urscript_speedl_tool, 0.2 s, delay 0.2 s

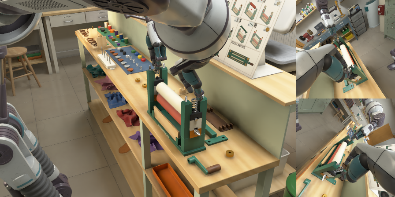R 132 438 866, 30 94 16, -38 -4 92, 19, tips 21 30 154, 23 85 155, 8 54 93. L 17 445 1143, -1 100 1, -38 -1 92, 6, tips 23 -39 153, 24 -75 154, 9 -56 79. Base. Camera 672, -2 47 88, 100 4 0

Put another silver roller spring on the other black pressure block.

speedl(in_tool([0.000, 0.000, 0.000, 0.00, 0.00, 0.00]), a=5) # right
rq_move(215) # right
set_thumb([0.000, 0.000, 0.000]) # right
set_index([0.000, 0.000, 0.000]) # right
set_middle([0.000, 0.000, 0.000]) # right
speedl(in_tool([-0.004, -0.005, 0.037, 0.12, -0.09, 0.00]), a=5) # left
rq_move(255) # left
set_thumb([0.000, 0.000, 0.000]) # left
set_index([0.000, 0.009, 0.001]) # left
set_middle([0.000, 0.000, -0.006]) # left
set_base([0.000, 0.000, 0.00])
